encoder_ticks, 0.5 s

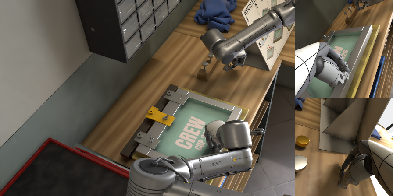R joints 66 77 -83 108 81 -104 172, 527 -509 840, 0 0 -100, -59 -81 0, 0, tips 18 39 122, 19 61 123, 7 48 70, -11 45 62. L joints 94 33 -106 136 29 -63 102, 436 -85 878, 1 -1 -100, -74 67 -1, 0, tips 18 -46 132, 24 -56 134, 6 -58 134, -11 -61 131. Torso joints 659. Base. Camera 222 631 1926, 38 -57 -73, -88 -45 -11
2795,2923,1100,3277,2965,864,4004,0,18,39,122,19,61,123,7,48,70,-11,45,62,3112,2427,837,3593,2378,1327,3208,0,18,-46,132,24,-56,134,6,-58,134,-11,-61,131,659,0,0,2048

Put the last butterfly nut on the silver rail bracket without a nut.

2831,2910,1093,3375,2834,870,3821,0,18,43,121,19,57,122,7,48,70,-11,44,63,3102,2422,829,3586,2370,1326,3208,0,18,-48,131,24,-56,134,6,-57,134,-11,-62,131,658,0,0,2048
